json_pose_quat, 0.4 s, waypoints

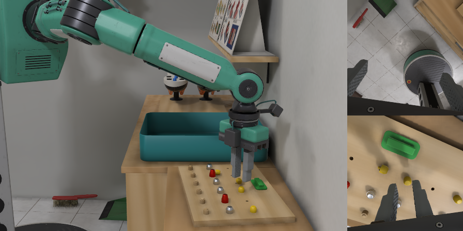R 292 -853 56, 0 0 -100, 8 -100 0, 23. L 551 370 438, 0 0 -100, 0 -100 0, 110. Base. Camera -349 -1545 431, 53 81 -24, 84 -55 0
{"right": {"position": [0.292, -0.853, 0.056], "rotation": [0.002, -0.999, -0.041, 0.000], "gripper": 0.023}, "left": {"position": [0.551, 0.370, 0.438], "rotation": [0.000, -1.000, 0.000, 0.001], "gripper": 0.110}, "base": [0.000, 0.000, 0.000]}

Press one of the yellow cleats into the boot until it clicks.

{"right": {"position": [0.290, -0.856, 0.056], "rotation": [0.001, -0.999, -0.043, 0.001]}, "left": {"position": [0.552, 0.371, 0.437], "rotation": [0.000, -1.000, 0.000, 0.000]}}
